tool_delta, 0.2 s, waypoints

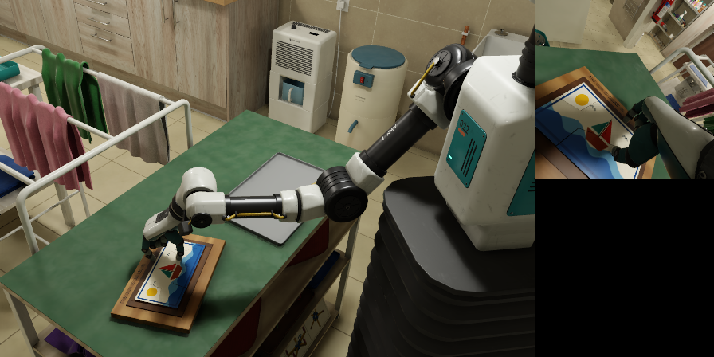R -209 869 826, 9 100 0, -100 9 2, 31, tips 14 15 124, 15 78 126, 7 44 65, -10 42 58, -21 41 53. Base. Camera 909, 3 60 80, 100 -4 0

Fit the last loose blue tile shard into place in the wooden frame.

R500499491500500500501t500500500i500502500m500500506r500500504l500499502 B500500500
